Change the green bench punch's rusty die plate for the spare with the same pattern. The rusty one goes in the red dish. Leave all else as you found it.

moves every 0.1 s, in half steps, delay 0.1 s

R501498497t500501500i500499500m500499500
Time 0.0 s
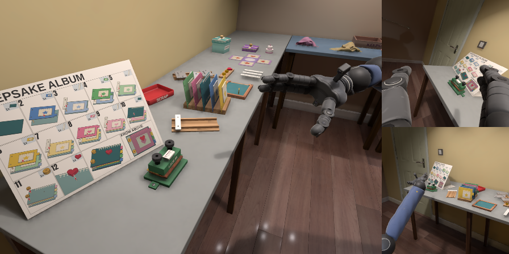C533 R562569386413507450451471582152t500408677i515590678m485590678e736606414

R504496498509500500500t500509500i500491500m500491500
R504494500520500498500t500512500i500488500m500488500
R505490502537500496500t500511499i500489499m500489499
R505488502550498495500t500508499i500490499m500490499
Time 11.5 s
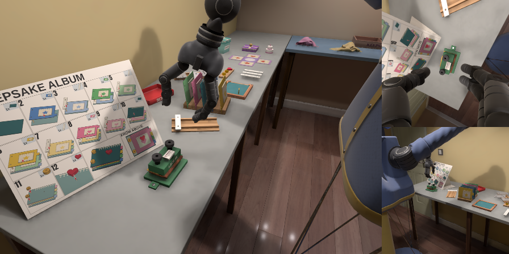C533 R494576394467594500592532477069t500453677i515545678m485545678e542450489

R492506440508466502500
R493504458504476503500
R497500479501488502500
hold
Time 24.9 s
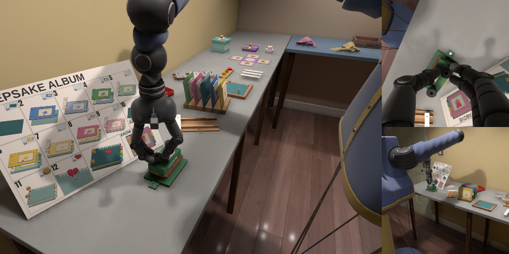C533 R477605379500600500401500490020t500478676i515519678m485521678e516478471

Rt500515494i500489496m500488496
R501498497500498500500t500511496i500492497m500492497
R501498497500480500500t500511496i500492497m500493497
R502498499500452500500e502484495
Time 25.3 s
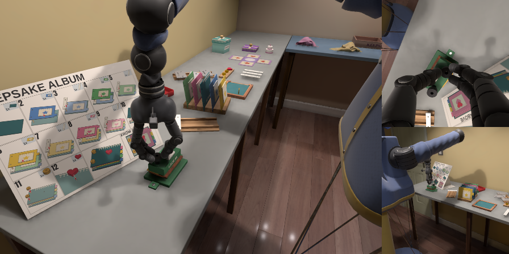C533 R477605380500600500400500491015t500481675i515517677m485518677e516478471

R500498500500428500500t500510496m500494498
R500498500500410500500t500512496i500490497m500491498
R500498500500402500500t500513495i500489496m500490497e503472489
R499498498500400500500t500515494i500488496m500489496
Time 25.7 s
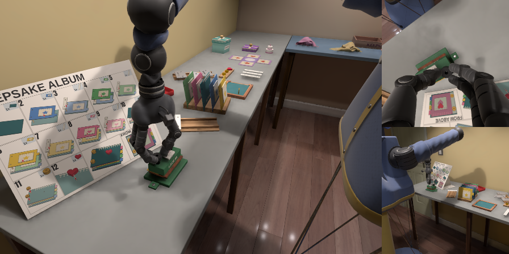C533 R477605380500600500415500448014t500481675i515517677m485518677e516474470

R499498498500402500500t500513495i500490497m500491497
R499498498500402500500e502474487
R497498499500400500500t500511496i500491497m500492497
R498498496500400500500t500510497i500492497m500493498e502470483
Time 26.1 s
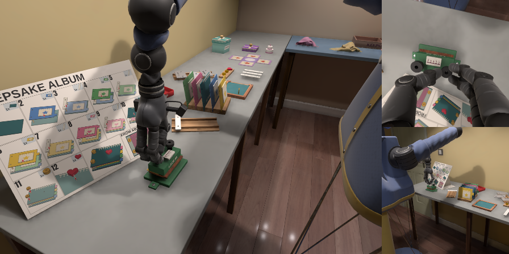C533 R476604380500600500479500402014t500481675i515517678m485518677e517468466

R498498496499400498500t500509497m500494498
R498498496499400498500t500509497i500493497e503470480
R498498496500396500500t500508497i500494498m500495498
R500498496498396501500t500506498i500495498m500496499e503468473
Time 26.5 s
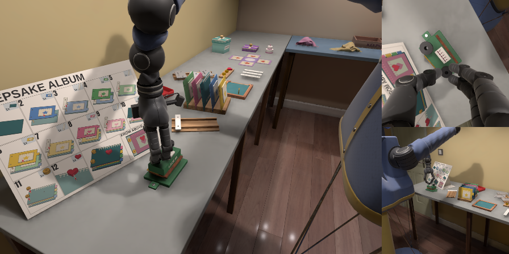C533 R476604380500600500550500413014t500481676i515517678m485518678e517461462

R500498496500396500500
R500498496500396500500m500497499
R500500496499396498500e502472474
R500500496499396498500t500506498
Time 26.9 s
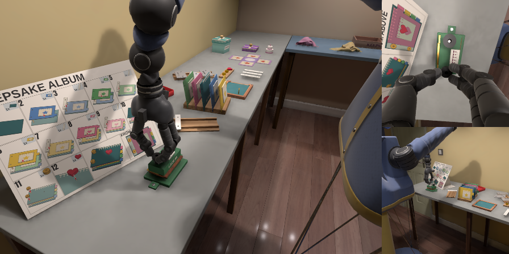C533 R476604380500600500596500471015t500480676i515517678m485518678e518454456

R502498495500396500500e503468469
R502498495500394500500
R502500495499396498500m500496499e505470468
R503498496499396498500
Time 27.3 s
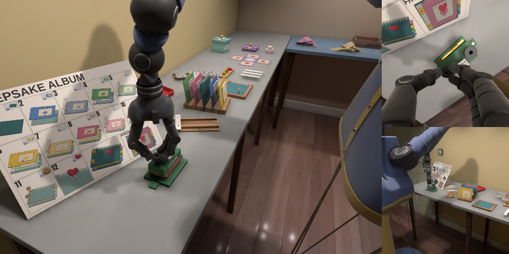C533 R476604379500600500590500544015t500481676i515517678m485518678e519446449

R504498495500396500500t500506498e506470465
R503498496500396500500
R504500498499394498500e505472463
R504498498499396498500
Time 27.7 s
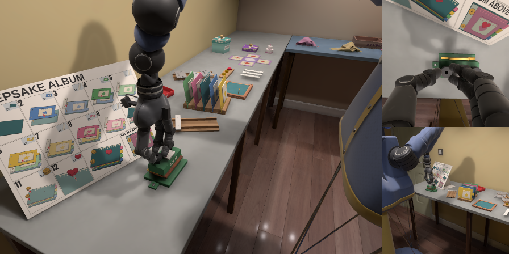C533 R476604379500600500535500594015t500481676i515517678m485518678e520439442

R504498498500396500500
R504500500500396500500e506474458
R504500500500396500500
R503498501500396500500
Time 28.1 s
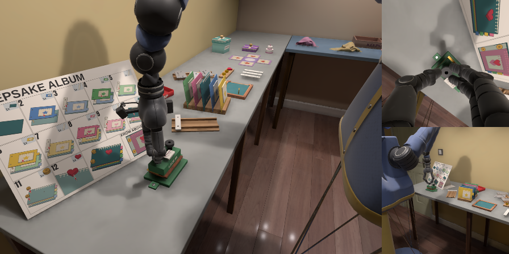C533 R476604379500600500461500592015t500480676i515517677m485518678e522433433

R503500501499396498500t500505498i500496499m500497499e506480456
R503500501499406498500t500502499i500498499m500499499e500496487
R502498499500422500500t500499500i500501500m500501500e491522534
R500498500500468500500t500498500i500502500m500502500e488534557
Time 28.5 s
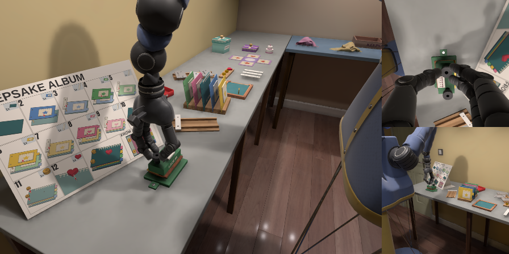C533 R477604379500600500411500545016t500480676i515518678m485519678e524428426

R500498500500524500500t500497500i500503500m500503500
R501496497500570500500t500496500i500504500m500504500e486550569
R502494495503592501500i500504500e485558577
R500496496503602501500i500503500m500503500
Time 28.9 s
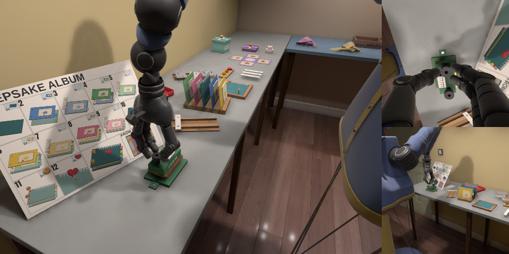C533 R477604379500600500418500557022t500477676i515521678m485521678e522435438

R500498496501606502500
R499498494500606500500e490536535
R500498496500606500500t500499500i500501500
R498498496501604502500
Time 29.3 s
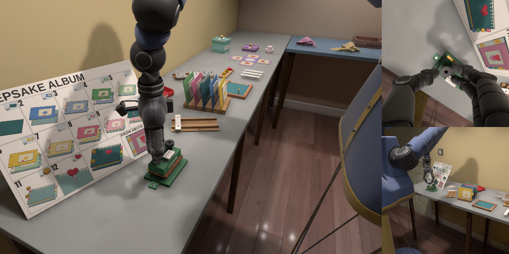C533 R476604379500600500487500599026t500475676i515523678m485524678e520445449

R499500498501604502500e492540532
R497498499502602499500
R499498498502606499500e493536524
R499498498501606502500
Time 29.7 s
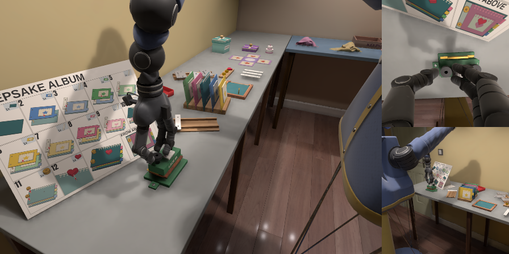C533 R476604379500600500559500581027t500474676i515524678m485524678e519452455

R502500499501604502500
R499498498500602500500e495534523
R500498500500604500500
R502498499503604501500
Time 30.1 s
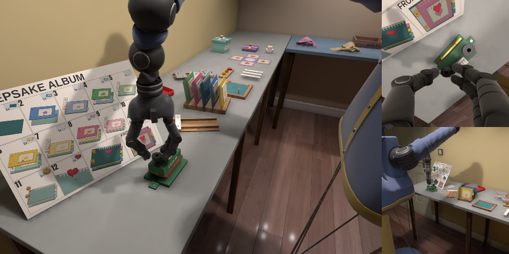C533 R476604380500600500596500527027t500474676i515524678m485524678e518459461

R504500498502604499500
R501498497500600500500e497534520
R502498499501600502500
R503498501503598501500
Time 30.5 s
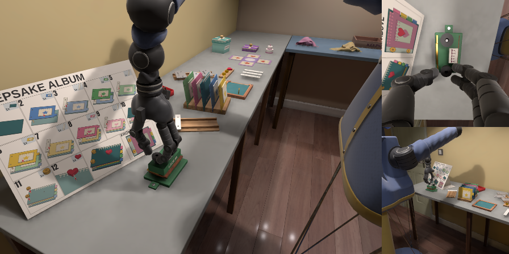C533 R476604380500600500585500447027t500474676i515524678m485524678e517466466

R504498498502592499500e498516508
R502500499500592500500e500506504
R503498496501596502500
R504498498500600500500
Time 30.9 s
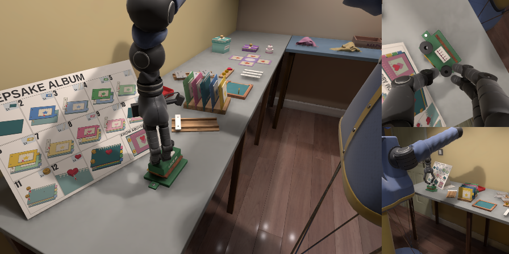C533 R476604380500600500532500405027t500474676i515524678m485524678e517469468

R504498498500598500500e498536517
R504500500500600500500
R503498496500600500500e498532513
R503498496502600499500
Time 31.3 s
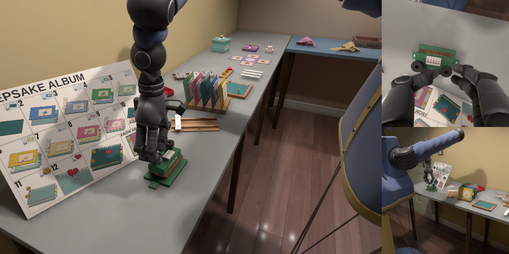C533 R476604380500600500470500405027t500474676i515524678m485524678e517476471

R502498495503598501500e496526505
R503502494501598502500
R503502496501596502500t500504500i500496500m500496500e499516507
R503500496500584500500e500488496
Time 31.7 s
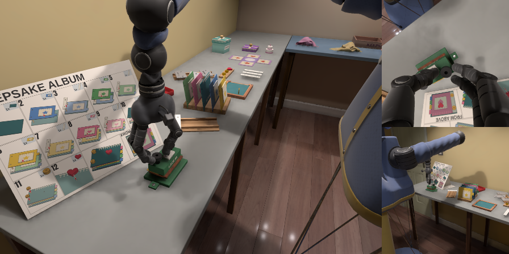C533 R477604380500600500410500456027t500474676i515524678m485524678e516482473

R502500495500564500500i500496500m500496500e499482489
R502500495500532500500t500500501i500499500m500499500
R501500497500510500500t500510497i500493498m500492498
Rt500519492i500486495m500485495
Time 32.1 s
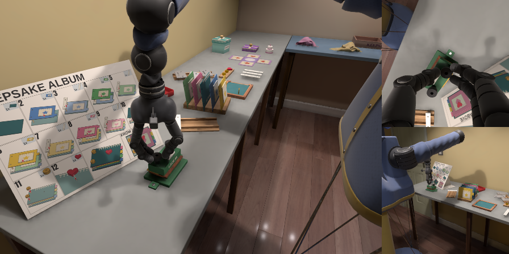C533 R477605380500600500400500492021t500478676i515520678m485521678e516480472

Rt500515493i500489496m500488495
R502498499500488500500t500513495i500491497m500488496
R500498500500464500500t500514495i500490497m500487496
R500498500500438500500
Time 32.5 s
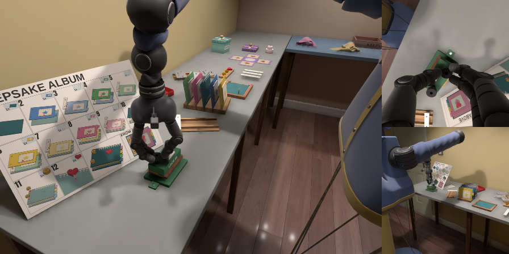C533 R477605380500600500401500487016t500480675i515517677m485520677e516480472

R500498500500416500500t500516494i500489496m500486495e502478492
R500498500500404500500t500517493m500486495
R498498501500400500500i500489496m500485495e502470487
R498498501500400500500t500516494i500490496m500486495
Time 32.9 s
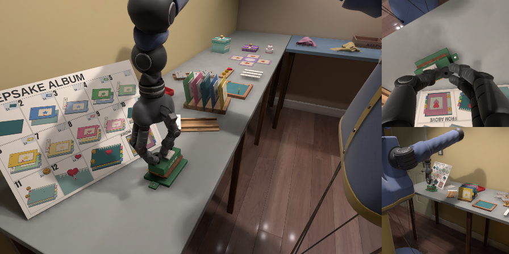C533 R477605380500600500426500432015t500480676i515517677m485519678e516476470

R497498499500400500500t500515494m500487495e502472487
R497498499500400500500
R497498499500398500500t500514495i500491497m500488496e502470483
R496498497500400500500
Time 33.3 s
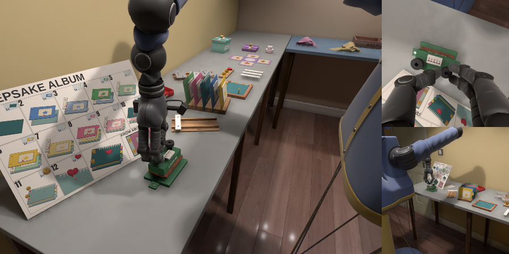C533 R476605380500600500490500401015t500480676i515517677m485519678e517469467

R496498497500398500500e502468478
R498498496500398500500
R497498495500398500500e502468478
R497498495500396500500t500512495i500492497m500489496
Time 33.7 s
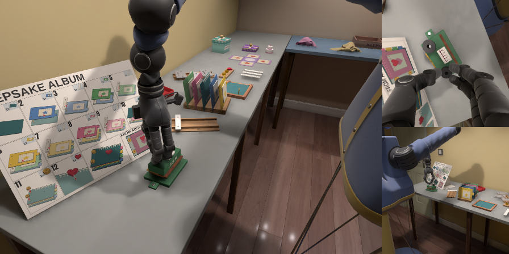C533 R476605380500600500559500419016t500480676i515517677m485519678e517462463

R497498495500394500500i500493497e502468474
R499498494500394500500t500511496
R499498494500394500500e503468471
R501498493499396498500t500512496i500492497
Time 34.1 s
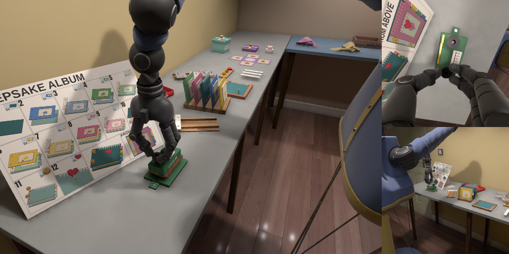C533 R476604380500600501596500473016t500480676i515517677m485520678e518455458

R502498495499396498500t500512495i500491497e504468470
R502500495499396498500
R503498494500396500500e504468466
R503498494498396501500i500492497
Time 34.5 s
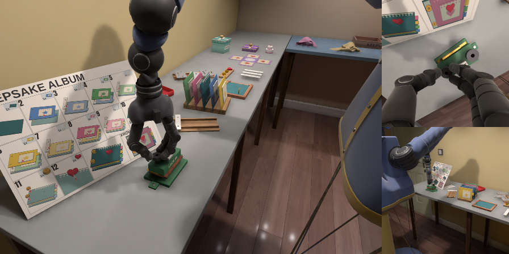C533 R475604380500600500584499554016t500480676i515517677m485519678e519448451

R504498495498396501500t500513495m500488496e506468465
R504500495499394498500
R504498495500394500500
R505498497500396500500e507474462
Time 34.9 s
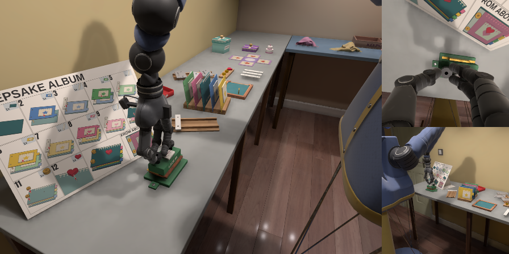C533 R476604379500600500523500597016t500480676i515517677m485519678e520440443

R506498499499398498500
R504500500499396498500
R504500500500396500500e506474456
R504498500500396500500
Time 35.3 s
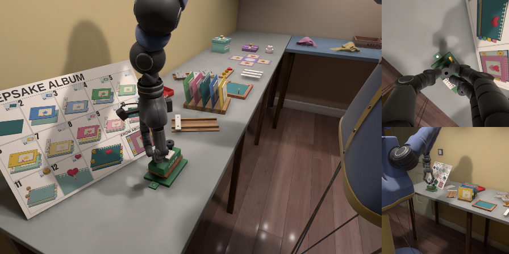C533 R476604379500600500451500587015t500480676i515517677m485519678e522434436

R504498500502400499500t500508497i500495498m500492497e502486470
R503500501499414498500t500501500i500499500m500499500e497506504
R503498501500446500500t500499500i500501500m500501500
R503498501500504500500t500498500i500502500m500502500e495514521
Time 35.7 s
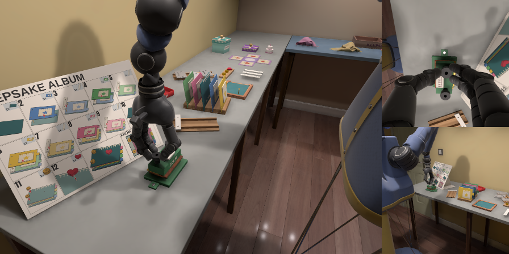C533 R477604379500600500408500539017t500479676i515518677m485520678e523431430

R501496497500554500500t500497500i500503500m500503500e485542561
R499496498500586500500e484556579
R499496498500600500500t500499500i500502500
R501498497503604501500t500499500i500502500m500501500
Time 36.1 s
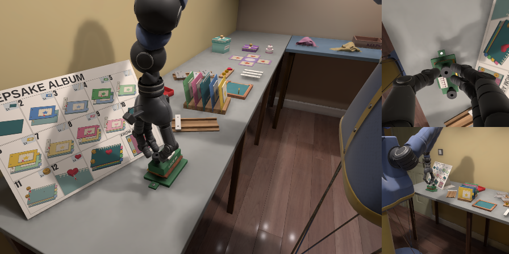C533 R476604379500600500430500572023t500476676i515521677m485523678e522436439

R500496496503606501500t500499500i500503500m500501500
R499498494501604502500e490534533
R498498496500604500500t500499500i500502501
R499498498500604500500t500499500
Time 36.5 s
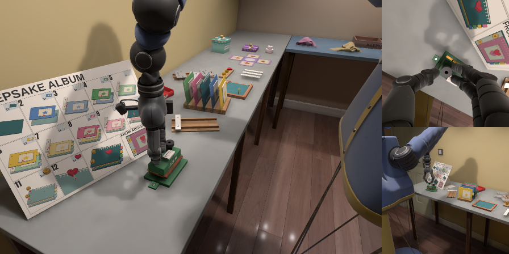C533 R476604379500600500498500600026t500475676i515523677m485524678e520444448

R499500498500606500500
R497500499503606501500e491536525
R499498498503604501500
R500498496501604502500
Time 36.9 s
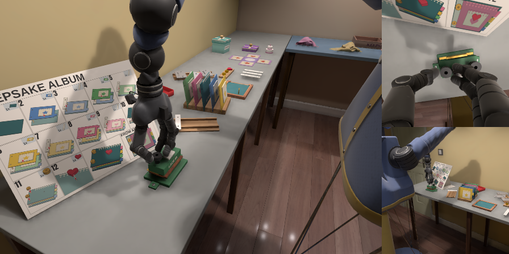C533 R476604380500600500568500573027t500475676i515524678m485524678e519451455

R502498499500604500500e495538528
R500498500500604500500
R500498500502604499500
R502500499503604501500e495538523
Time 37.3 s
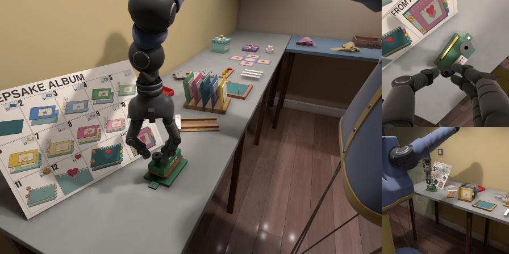C533 R475604380500600500600500507027t500475676i515524678m485524678e518458461

R502500499501604502500
R502498499501604502500e497532520
R504498498500602500500
R504498498500602500500
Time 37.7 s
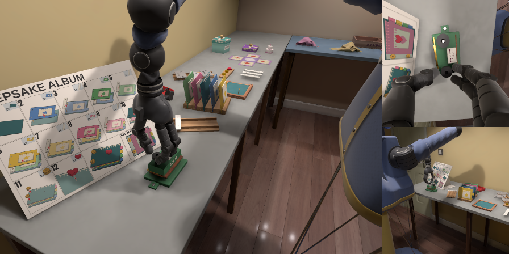C533 R476604380500600500577500437027t500475676i515524678m485524678e517466466

R504500498502598499500e498518508
R502500499502596499500e498506501
R503496496501592502500
R504498498501594502500
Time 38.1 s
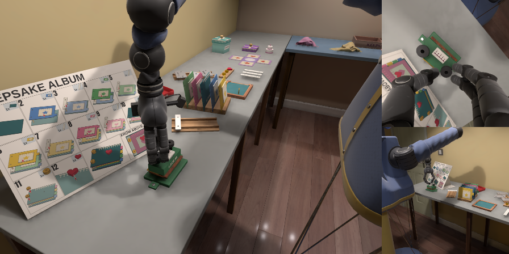C533 R476604380500600500518500402027t500475676i515524678m485524678e517469467

R504498498500596500500e497536515
R504500498500600500500
R503498496500600500500e498530513
R503500496500600500500
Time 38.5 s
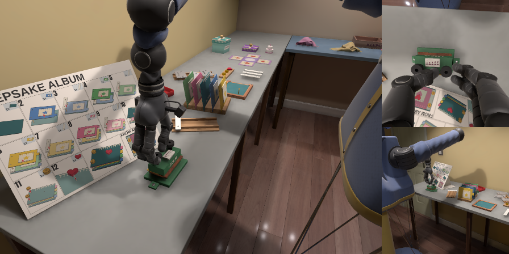C533 R477604380500600500450500414027t500475676i515524678m485524678e517476471

R502498495500598500500
R503502494502598499500t500503500i500495500m500496500e497526506
R503502496502588499500t500504500m500495500e499486489
R500500496501572502500i500495500m500495500e500482491
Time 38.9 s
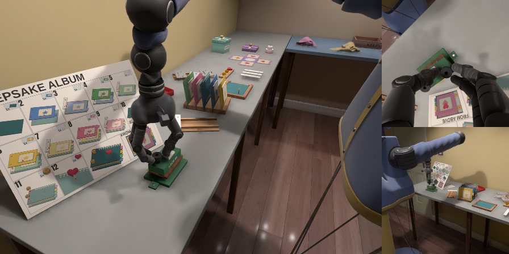C533 R477604380500600500409500459026t500475676i515524678m485523678e516482473

R501498497501542502500t500500501i500499499m500499499
Rt500506498i500495498m500495498
Rt500512495i500491496m500490496
R501498497t500509496i500493498m500492498
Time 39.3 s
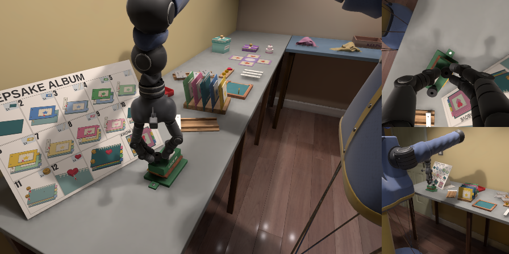C533 R477605380500600500400500492017t500479676i515518677m485519677e516479472

R501498497500496500500t500511496i500491497m500492497
R501496497500472500500t500511496m500491497
R501496497500444500500t500512496i500491497e503484496
R501498497500420500500
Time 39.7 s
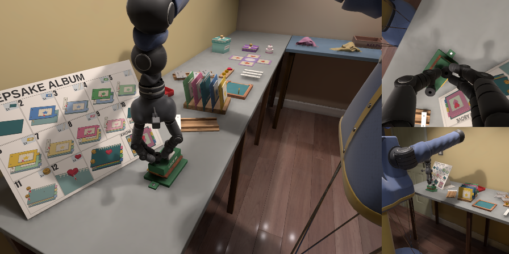C533 R477605380500600500401500485015t500480676i515517677m485518677e516479472

R500496500500408500500t500514495i500489497m500490497e503470489
R500496500500402500500t500515494i500489496m500489496
R499498498500402500500e502472487
R499498498500402500500t500514494i500489496
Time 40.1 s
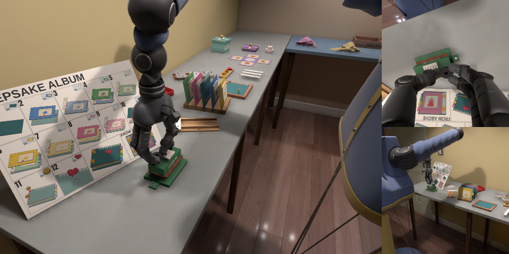C533 R477605380500600500430500429014t500480676i515517677m485517677e517473469

R499498498500400500500t500513495i500490497m500490497e502470483
R499498498500400500500t500512495m500491497
R498496496500402500500t500512496
R498498496500402500500t500511496i500491497m500492497e502474483
